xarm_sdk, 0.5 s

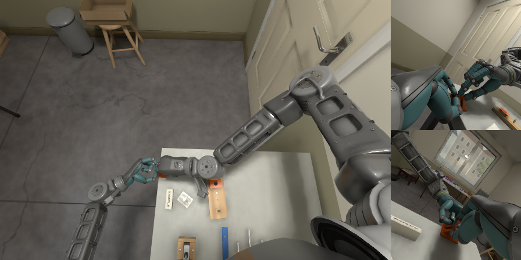R 360 30 29, 25 33 -91, 57 71 41, 1, tips 15 36 123, 16 60 125, 7 45 63, -10 43 56. L 372 41 11, -51 -81 -29, -79 57 -21, 1, tips 17 -34 106, 19 -55 107, 6 -45 63, -10 -43 55. Base. Camera 209 -28 729, 31 -18 -93, -50 -87 0
right.set_servo_cartesian([360.5, 29.6, 28.7, 155.6, -0.5, 141.3])
right.set_gripper_position(11)
right.move_thumb(15.3, 36.3, 122.8)
right.move_index(15.6, 59.9, 124.8)
right.move_middle(6.7, 45.2, 62.6)
right.move_ring(-9.9, 42.7, 55.8)
left.set_servo_cartesian([371.6, 41.0, 11.1, -143.7, -69.1, -160.2])
left.set_gripper_position(8)
left.move_thumb(17.5, -34.2, 106.4)
left.move_index(18.8, -55.5, 107.2)
left.move_middle(6.4, -44.8, 62.8)
left.move_ring(-9.9, -42.8, 55.4)
base.move(0.0, 0.0, 0.0)

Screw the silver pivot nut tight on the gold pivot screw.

right.set_servo_cartesian([361.0, 29.0, 24.0, 155.6, -0.5, 141.2])
right.set_gripper_position(0)
right.move_thumb(14.7, 44.8, 120.1)
right.move_index(18.0, 44.1, 119.1)
right.move_middle(6.6, 45.3, 62.7)
right.move_ring(-9.9, 41.9, 56.5)
left.set_servo_cartesian([371.4, 40.5, 11.2, -143.7, -69.1, -160.2])
left.set_gripper_position(77)
left.move_thumb(17.4, -31.0, 107.0)
left.move_index(17.9, -63.2, 107.5)
left.move_middle(6.4, -43.3, 73.3)
left.move_ring(-9.9, -40.7, 65.3)
